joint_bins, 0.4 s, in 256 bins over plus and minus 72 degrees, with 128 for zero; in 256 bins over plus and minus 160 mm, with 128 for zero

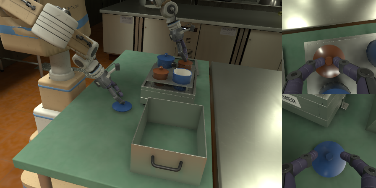R joints 87 31 -126 126 -31 -56 -134, 384 -148 851, 56 25 -79, 41 -91 0, 43, tips 0 -30 146, 0 30 147. L joints 105 -4 -126 49 -51 12 -123, 622 111 978, 46 -5 -89, -10 -99 0, 13, tips 0 15 146, 0 -14 146. Torso joints 519. Base. Camera 642 -928 1343, -19 85 -50, 97 25 6

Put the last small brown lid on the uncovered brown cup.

127 128 128 127 130 128 125 78 128 132 128 128 123 128 128 128 128 128 128 128 128 0 128 130 129 128 125 129 128 128 128 128
